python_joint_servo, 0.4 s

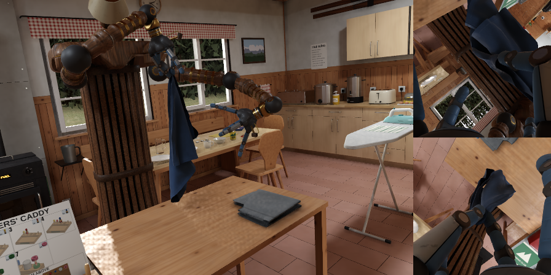R joints 13 94 -58 116 103 -100 -161, 450 137 1524, 0 30 -95, -3 -95 -30, 0, tips 0 -6 181, 116 0 177, 0 12 183, -116 0 177. L joints 52 79 -104 66 139 -110 149, 586 328 1202, -68 -60 -43, 67 -75 0, 79, tips 0 49 179, 143 0 160, 0 -50 179, -146 0 157. Torso joints 573. Base. Camera 1796 -564 1481, -82 53 -20, 56 82 -10
right.servo_j([0.230, 1.637, -1.016, 2.030, 1.803, -1.740, -2.814])
right.gripper.move(0.000)
right.move_thumb(0.000, -0.006, 0.181)
right.move_index(0.116, 0.000, 0.177)
right.move_middle(0.000, 0.012, 0.183)
right.move_ring(-0.116, 0.000, 0.177)
left.servo_j([0.912, 1.373, -1.812, 1.148, 2.423, -1.915, 2.595])
left.gripper.move(0.079)
left.move_thumb(0.000, 0.049, 0.179)
left.move_index(0.143, 0.000, 0.160)
left.move_middle(0.000, -0.050, 0.179)
left.move_ring(-0.146, 0.000, 0.157)
torso.move(0.573)
base.move(0.000, 0.000, 0.000)

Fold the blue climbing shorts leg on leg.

right.servo_j([0.202, 1.634, -1.015, 2.044, 1.793, -1.738, -2.864])
right.move_thumb(0.000, 0.032, 0.153)
right.move_middle(0.000, -0.041, 0.136)
left.servo_j([0.886, 1.398, -1.806, 1.196, 2.405, -1.932, 2.589])
left.move_index(0.147, 0.000, 0.157)
left.move_ring(-0.146, 0.000, 0.158)
